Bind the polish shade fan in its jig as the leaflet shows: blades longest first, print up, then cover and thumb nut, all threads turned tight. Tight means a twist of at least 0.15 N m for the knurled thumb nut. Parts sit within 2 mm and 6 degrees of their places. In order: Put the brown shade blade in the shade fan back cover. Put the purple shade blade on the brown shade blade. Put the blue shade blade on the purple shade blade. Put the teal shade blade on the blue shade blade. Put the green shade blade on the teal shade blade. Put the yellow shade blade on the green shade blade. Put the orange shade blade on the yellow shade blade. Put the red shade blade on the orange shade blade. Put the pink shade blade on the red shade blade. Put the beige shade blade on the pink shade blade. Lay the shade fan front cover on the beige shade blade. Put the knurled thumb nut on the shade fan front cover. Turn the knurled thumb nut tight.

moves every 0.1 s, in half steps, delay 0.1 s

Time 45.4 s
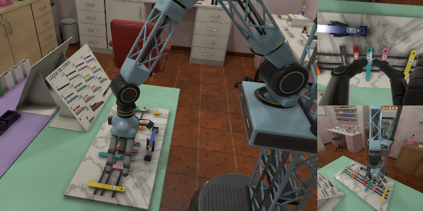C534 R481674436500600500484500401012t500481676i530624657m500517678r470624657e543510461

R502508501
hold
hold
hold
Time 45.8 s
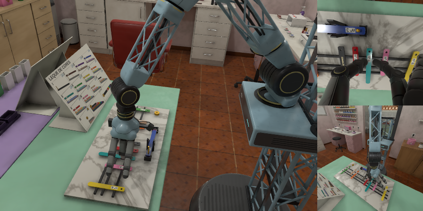C534 R481676436501600500485500401012t500481676i530624657m500517678r470624657e542511461

R499504502
R499510502
R499514502
R500514500
R500512500
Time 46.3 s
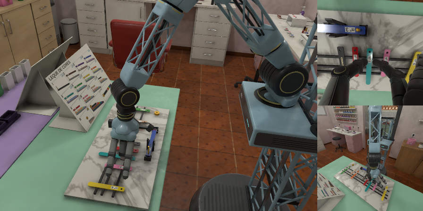C534 R481678436501600500484500401012t500481676i530624657m500517678r470624657e541512461

R500510500t500502500m500499500
R500506500t500505500m500496500
R500504500
Rt500505500m500495500
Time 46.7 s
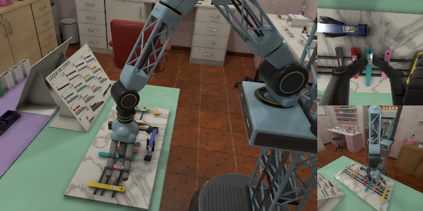C534 R481680436501600500484500401009t500483676i530624657m500516678r470624657e540513461

Rt500505500m500495500
Rt500505500m500495500
Rt500505500m500495500
Rt500507497i500498502m500489495r500498502
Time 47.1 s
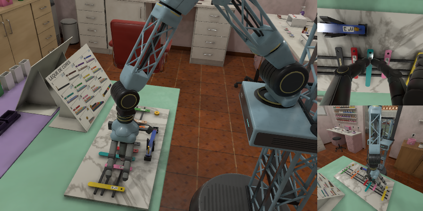C534 R481680436500600500484500401000t500488676i530624657m500511679r470624657e540513460

R502504501t500514494i500493506m500478490r500494505
Rt500519491m500470484r500493506
Rt500518491i500492506m500471484r500492506
Ri500492506r500492506
